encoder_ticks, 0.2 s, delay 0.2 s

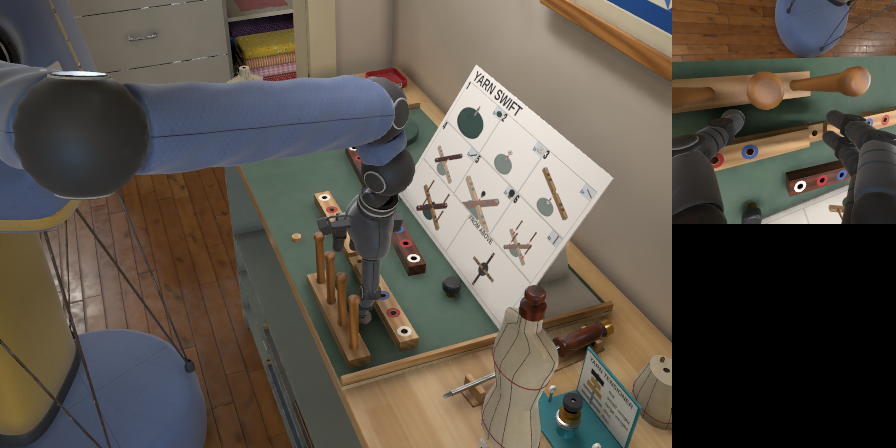R joints 112 45 -122 106 -65 27 44, 698 -246 53, -20 24 -95, -25 93 28, 109, tips 0 -66 177, 15 66 178, -15 66 178. Torso joints 586. Camera 760 -1192 862, -8 80 -60, 100 8 -2
3327,2565,660,3258,1313,2358,2554,109,0,-66,177,15,66,178,-15,66,178,586

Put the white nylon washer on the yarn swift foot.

3323,2567,663,3262,1318,2359,2557,110,0,-67,177,15,66,178,-15,66,178,586
